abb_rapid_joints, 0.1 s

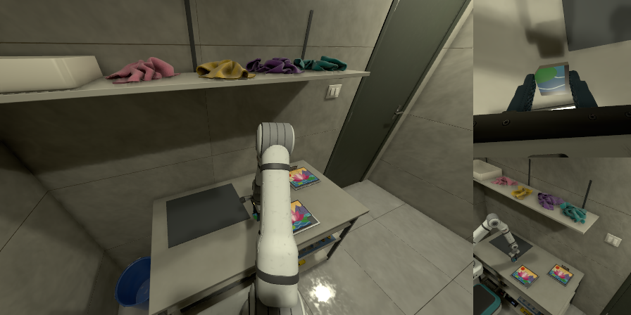R joints 27 42 118 1 20 70, 471 -205 61, 0 0 -100, 99 -12 0, 45. Torso joints 484. Base. Camera 5 116 824, 76 -32 -56, -39 -92 0
MoveAbsJ [26.7,41.7,117.9,0.6,20.3,69.5], vmax, fine, tool0;
g_MoveTo 45.2;
Set_torso [484.0];
Set_base [0.0,0.0,0.0];

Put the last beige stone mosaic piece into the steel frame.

MoveAbsJ [34.7,42.4,116.1,0.5,21.4,78.5], vmax, fine, tool0;
g_MoveTo 40.6;
Set_base [0.1,0.0,0.0];
